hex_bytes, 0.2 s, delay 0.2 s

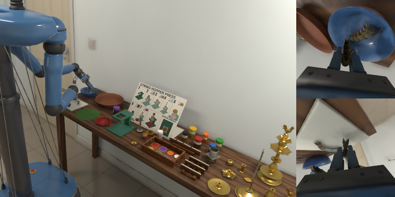R -548 901 1774, -34 67 66, -93 -14 -34, 15. L -418 884 2004, 64 77 -5, -40 39 83, 24. Base. Camera 965, 4 43 90, 100 -9 0

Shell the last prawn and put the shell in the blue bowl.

8357F481C85C990833DA38347C56F07F781B825922800800800
